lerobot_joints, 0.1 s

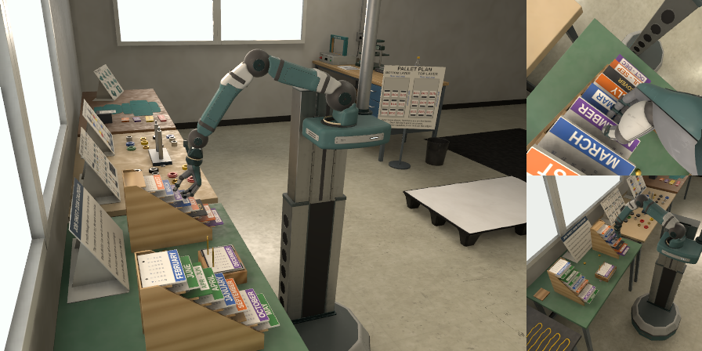R joints 102 63 84 20 172, -79 -609 1017, -7 -75 -66, 2 66 -75, 15, tips 15 32 124, 21 62 125, 4 62 125. Torso joints 918. Base. Camera 1523 -816 1750, -87 30 -38, 32 95 2
{"j1.pos": 101.9, "j2.pos": 63.4, "j3.pos": 84.5, "j4.pos": 20.1, "j5.pos": 171.8, "grip.pos": 15, "thumb_x.pos": 15.1, "thumb_y.pos": 31.9, "thumb_z.pos": 124.0, "index_x.pos": 21.2, "index_y.pos": 61.9, "index_z.pos": 125.2, "middle_x.pos": 4.1, "middle_y.pos": 61.5, "middle_z.pos": 125.5, "t1.pos": 917.8, "forward.pos": 0.0, "left.pos": 0.0, "turn_left.pos": 0.0}

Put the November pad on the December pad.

{"j1.pos": 101.7, "j2.pos": 64.4, "j3.pos": 82.3, "j4.pos": 21.3, "j5.pos": 171.6, "grip.pos": 15, "thumb_x.pos": 15.2, "thumb_y.pos": 32.3, "thumb_z.pos": 123.4, "index_x.pos": 21.3, "index_y.pos": 61.8, "index_z.pos": 125.2, "middle_x.pos": 4.3, "middle_y.pos": 61.7, "middle_z.pos": 124.6, "t1.pos": 917.8, "forward.pos": -0.3, "left.pos": 0.0, "turn_left.pos": 0.0}
